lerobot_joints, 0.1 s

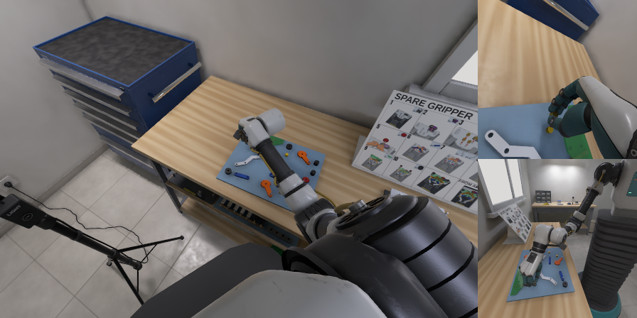R joints 13 21 93 17 -63 6, 528 -363 861, 8 0 -100, 99 -7 8, 5, tips 16 35 124, 23 52 124, 6 56 125, -10 40 61, -21 40 56. Torso joints 400. Base. Head -31 53. Camera 61 -43 1493, 51 -31 -80, -52 -85 0
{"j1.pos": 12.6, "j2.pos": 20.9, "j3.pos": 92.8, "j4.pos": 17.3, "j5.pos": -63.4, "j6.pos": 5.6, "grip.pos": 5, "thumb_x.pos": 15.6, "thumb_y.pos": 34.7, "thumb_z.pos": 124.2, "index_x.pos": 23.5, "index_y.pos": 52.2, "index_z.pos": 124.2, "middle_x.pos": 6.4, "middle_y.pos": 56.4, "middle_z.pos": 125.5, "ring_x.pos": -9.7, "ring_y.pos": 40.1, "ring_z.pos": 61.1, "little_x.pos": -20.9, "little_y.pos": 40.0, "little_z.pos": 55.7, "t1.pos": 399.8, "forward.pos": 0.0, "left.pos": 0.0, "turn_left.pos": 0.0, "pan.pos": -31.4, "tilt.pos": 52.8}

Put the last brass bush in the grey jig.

{"j1.pos": 8.7, "j2.pos": 22.1, "j3.pos": 99.4, "j4.pos": 17.3, "j5.pos": -65.9, "j6.pos": 8.2, "grip.pos": 0, "thumb_x.pos": 15.1, "thumb_y.pos": 41.2, "thumb_z.pos": 122.2, "index_x.pos": 23.2, "index_y.pos": 51.4, "index_z.pos": 123.8, "middle_x.pos": 6.3, "middle_y.pos": 51.4, "middle_z.pos": 123.3, "ring_x.pos": -9.7, "ring_y.pos": 40.0, "ring_z.pos": 59.5, "little_x.pos": -20.9, "little_y.pos": 39.9, "little_z.pos": 53.8, "t1.pos": 399.8, "forward.pos": 0.0, "left.pos": 0.0, "turn_left.pos": 0.0, "pan.pos": -31.3, "tilt.pos": 52.8}
